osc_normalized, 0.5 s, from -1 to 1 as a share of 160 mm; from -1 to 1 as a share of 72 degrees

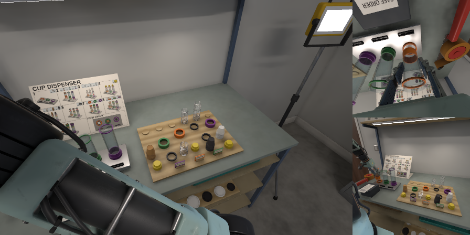R 560 381 134, 46 2 -89, -7 100 -2, 50. Base. Camera -1 105 692, 71 -27 -65, -36 -93 0

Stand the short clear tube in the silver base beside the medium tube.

[0.098, 0.009, -0.105, 0.003, -0.001, 0.004, 0.43, 0.000, 0.000, 0.000]
